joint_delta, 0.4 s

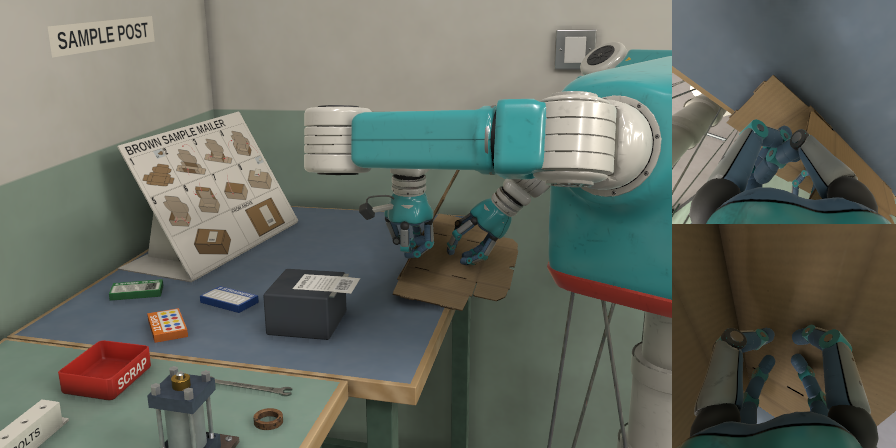R joints 84 43 -109 113 -155 44 137, 476 -90 24, 54 34 -77, -84 31 -45, 31, tips 0 -23 123, 21 0 122, 0 21 122, -24 0 123. L joints 81 39 -83 98 -95 78 105, 444 107 73, 3 -1 -100, 87 49 2, 0, tips 0 -25 78, -13 0 93, 0 1 108, -93 0 110. Torso joints 482. Base. Camera -409 1102 554, 69 -66 -30, -70 -71 -4

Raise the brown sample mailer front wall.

R490491495486498491498520t500500500i521500505m500521504r500500500 L502451487516507529594500t500501507i496500489m500511487r491500493 B500500500
